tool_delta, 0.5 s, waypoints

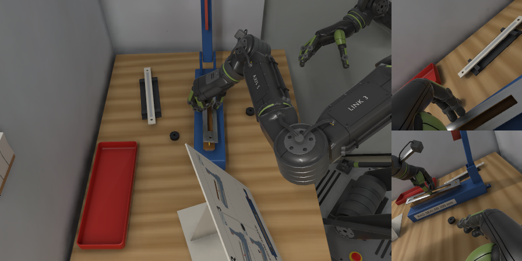R 331 707 809, -24 47 -85, -94 10 32, 96, tips 15 -12 123, 21 106 124, 4 106 125, -13 107 122, -28 104 102. L -3 741 687, -2 100 0, 100 2 -1, 26, tips 16 -26 124, 24 -67 125, 7 -67 125, -10 -42 56, -22 -42 51. Base. Camera 839, -4 78 63, 100 5 0

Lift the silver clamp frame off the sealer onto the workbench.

R500500500500500500500t500500500 L500497501497502501486t501487497i499507499m500505498r500498499l500500500 B500500500
